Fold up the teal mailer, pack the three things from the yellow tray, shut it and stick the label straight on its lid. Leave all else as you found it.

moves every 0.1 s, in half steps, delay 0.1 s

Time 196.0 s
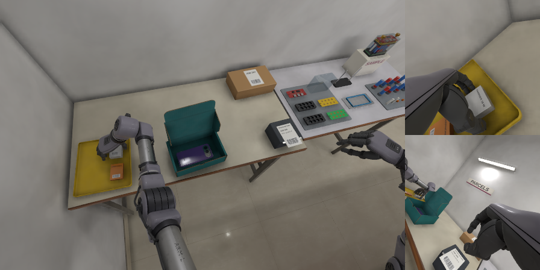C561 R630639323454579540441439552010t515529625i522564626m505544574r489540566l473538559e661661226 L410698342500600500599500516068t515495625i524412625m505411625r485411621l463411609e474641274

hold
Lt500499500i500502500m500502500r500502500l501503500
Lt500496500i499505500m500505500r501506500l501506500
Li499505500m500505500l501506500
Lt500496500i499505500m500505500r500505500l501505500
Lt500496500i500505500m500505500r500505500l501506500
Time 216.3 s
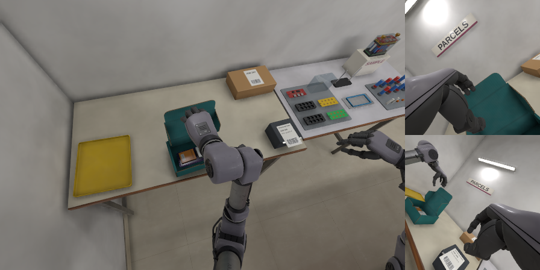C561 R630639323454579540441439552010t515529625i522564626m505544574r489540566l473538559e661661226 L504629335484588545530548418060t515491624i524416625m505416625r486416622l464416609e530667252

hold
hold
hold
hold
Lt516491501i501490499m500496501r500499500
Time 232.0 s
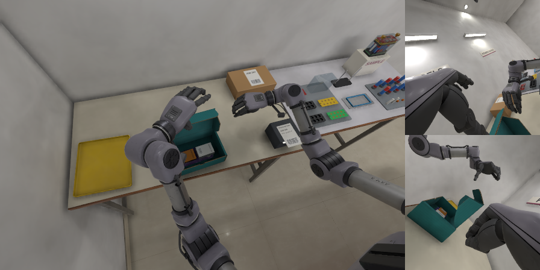C561 R547670376442581501422444472000t515540625i521552626m505553626r489554622l471552609e626661314 L502620342538572558461570440096t515512623i526395624m505393625r484394622l461401605e506655250

Rt503524489i499486494m500494497
Rt502515494i499491496m500497498 L497502505
Rt501504498i500496498m500500499 L490512525
Rt501501499i500498499m500501500 L483522547499500501500
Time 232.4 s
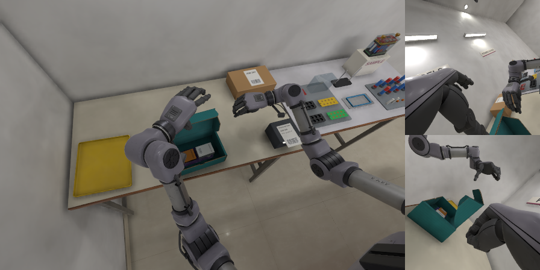C561 R547670375442581501422444472000t514544623i521551626m505551625r489551622l471552609e626661314 L501620342538572558461569440096t515512623i526395624m505393625r484394622l461401605e506655250

Rt501501499 L479528561497500503500
L479530567
Rm500499500 L479530564499500501500
L478532560497500503500
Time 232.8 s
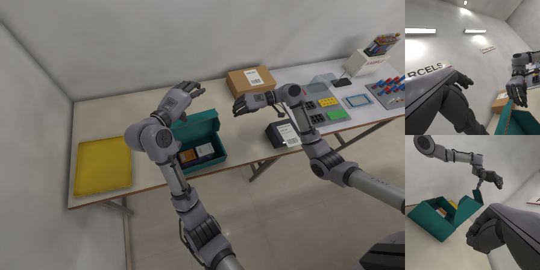C561 R547669376442581501422444472000t514542623i521552626m505552625r489551622l471552609e626661314 L497626354538573557460568439096t515512623i526395624m505393625r484394622l461401605e507649257

L485532543
L494532521
L501528499
L507524483497498503500
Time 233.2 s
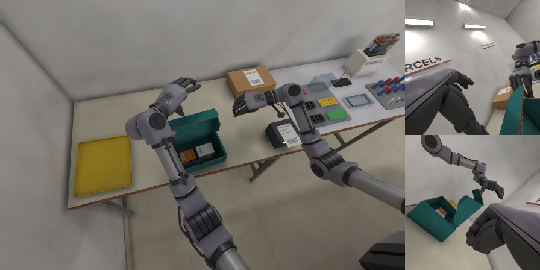C561 R547669376442581501422444472000t514542623i521552626m505551625r489551622l471552609e626661314 L494633364537574556459567438096t515512623i526395624m505393625r484394622l461401605e507643262

L512518471491496505500
R494500500 L519520462485494510500t501502500
R473506497 L524524458481494512500
R445512495 L524528458480494510500t501505499
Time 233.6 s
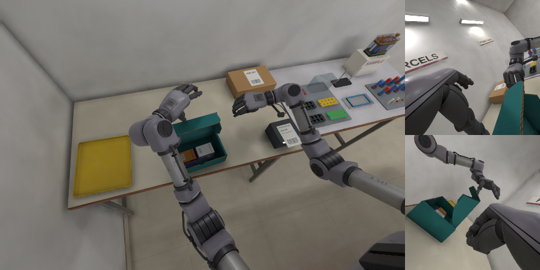C561 R547669376442581501422444472000t515542623i521552626m505551625r489551622l471552609e626661314 L496637358532579552458561433096t515508624i526395624m505393625r484394622l461401605e510649259

R421518495 L519530462481492509500t501505498
R411520493 L518532463482492510500t500505498
R407520489 L519536464482494510500t500505498
R408520483 L521538466483496507500t499505498
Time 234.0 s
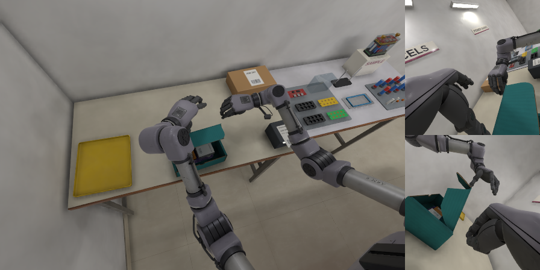C561 R531673375442581501422444472000t515542623i521552626m505551625r489551622l471552609e614657313 L500642349522588542458547423096t516511623i526395624m505393625r484394622l461401605e518655258

R409520476 L518538468483498507500
R411522469 L515538471484500509500
R416524468 L513534475485500508500t500501500
R423528470i500497499 L513532481487500506500t500499500
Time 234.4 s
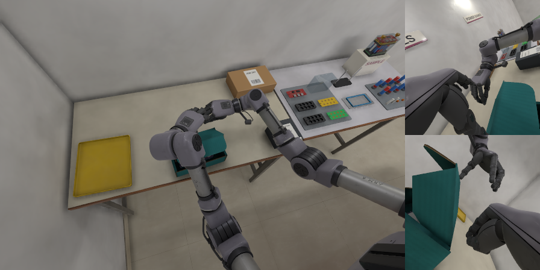C561 R511678369442581501422444472000t515542623i521552626m505551625r489551622l471552609e600649311 L504650342516594530457534417096t515514622i526395624m505393625r484394622l461401605e525659257

R441536475 L508528485487500506500t501497501
R463540482 L508524488491500505500t501496501
R483532483 L506514495496500501500t501495502
R494520484 Lt501495502
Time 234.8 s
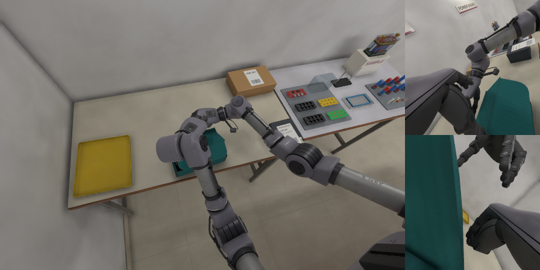C561 R498685364442581501422444472000t514542623i521552626m505551625r489551622l471552609e592641311 L506657338511597522456524414096t515513622i526395624m505393625r484394622l461401605e529660257

R499510490 L500500500500500500500t501494502
hold
Lt501495501
hold
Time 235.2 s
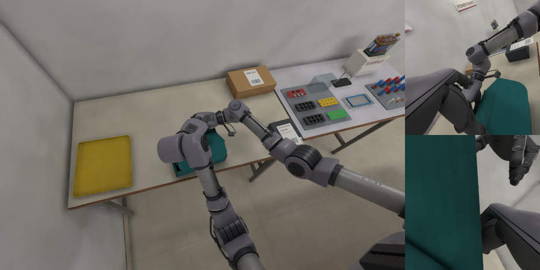C561 R497688361442581501422444472000t514542623i521552626m505551625r489551622l471552609e592642310 L506657338511597520455523413096t515511623i526395624m505393625r484394622l461401605e530660257

hold
R500500500 Lt501498500
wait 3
Lt500498500
hold
L501502501t500497501
hold
hold
Lt499496501
Lt499497501
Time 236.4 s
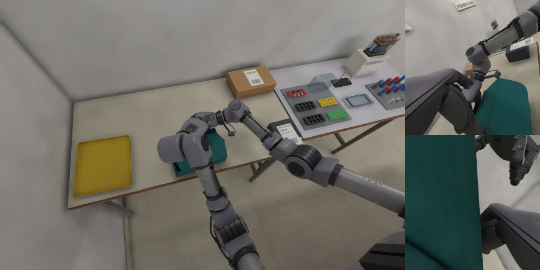C561 R497688361442581501422444472000t514542623i521552626m505551625r489551622l471552609e592642310 L506657338511597520456523413096t516511623i526395624m505393625r484394622l461400604e530660257

Lt499497500
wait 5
Ri500497499 Lt499497501
hold
Lt498497501
Rt501504500i500496499
hold
hold
Rt501503499i500497499
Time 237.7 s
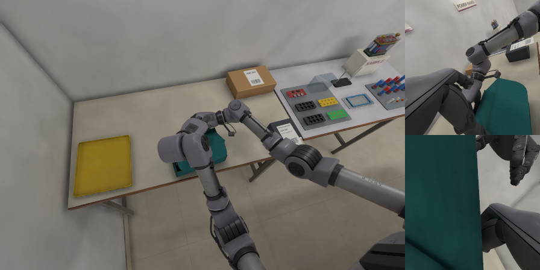C561 R497688361442581501422444472000t514542624i521552626m505552625r489551622l471552609e592642310 L506657338511597520456523413096t515510623i526395624m505393625r484394622l461400604e530660257

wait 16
Rt500502499
hold
hold
hold
hold
hold
hold
Rt501503499 L495490507506502498500
L491478514512502495500
Rt501508497i500495498m500499499 L487468519515502492500
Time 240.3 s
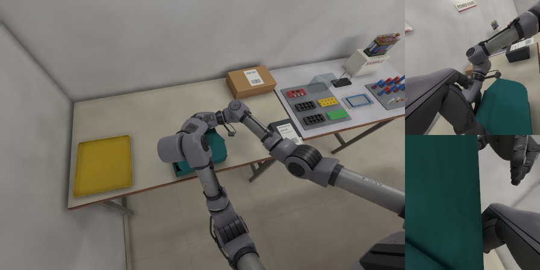C561 R497688361442581501422444472000t514542624i521552626m505551625r489551622l471552609e592642309 L506656338511597521455524414096t515510623i526395624m505393625r484394622l461399604e529660257

Rt502516493i499490496m500496498 L487464522516502491500
Rt502515494 L489458523518502490500
Rt503515495 L489458521518502490500
Rt503514495 L491458511516502491500t501500500
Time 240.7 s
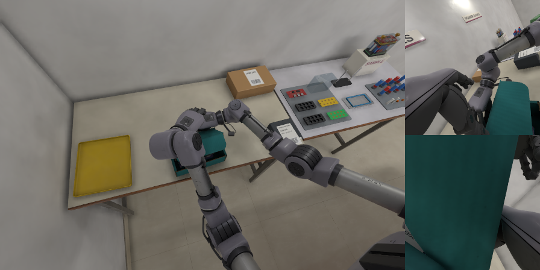C561 R497688362442581501422444472000t514544623i521551626m505551624r489551622l471552609e592642310 L503648343517593531456536417096t514508623i526395624m505393625r484394622l461399604e523658258

Rt503516494i499489495 L496460498513502494500t501504500
Rt504519492i499487495m500495498 L506472479507502496500
Rt504522489i499485493m500494497 L511486467
Rt505525487i499483492m500493496 L510498475501500499500t500501500
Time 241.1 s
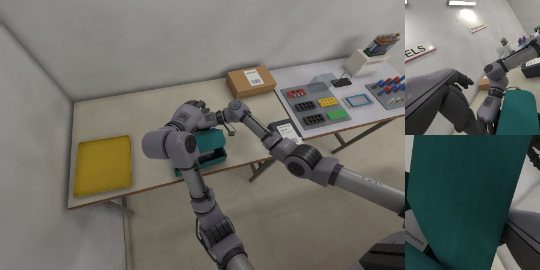C561 R497688362442581501422444472000t514545623i521552626m505552625r489551622l471552609e592642310 L503640343522589539457545422096t515511623i526395624m505393625r484394622l461399604e518657256

Rt506527485i498481491m500492496 L503500492
Rt506525487i499482492
Rt504517492i499487494m500494497
hold
